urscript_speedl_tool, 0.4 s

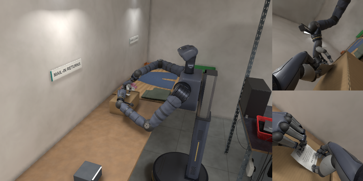R -68 789 1718, 2 100 -1, -94 2 34, 30, tips 15 24 124, 21 69 125, 4 70 125, -12 70 122, -27 72 109. L -96 779 1645, -8 49 87, -18 85 -50, 0, tips 15 -39 124, 20 -50 126, 4 -50 125, -13 -48 121, -28 -49 109. Base. Camera 1742, 1 41 91, 100 -3 0

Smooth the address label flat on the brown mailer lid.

speedl(in_tool([0.003, -0.001, 0.022, 0.00, 0.00, 0.00]), a=5) # right
rq_move(175) # right
set_thumb([0.000, 0.000, 0.000]) # right
set_index([0.000, 0.000, 0.000]) # right
set_middle([0.000, 0.000, 0.000]) # right
set_ring([0.000, 0.000, 0.000]) # right
set_little([0.000, 0.000, 0.000]) # right
speedl(in_tool([0.000, 0.000, 0.000, 0.00, 0.00, 0.00]), a=5) # left
rq_move(254) # left
set_thumb([0.000, 0.000, 0.000]) # left
set_index([0.000, 0.000, 0.000]) # left
set_middle([0.000, 0.000, 0.000]) # left
set_ring([0.000, 0.000, 0.000]) # left
set_little([0.000, 0.000, 0.000]) # left
set_base([0.000, 0.000, 0.000])
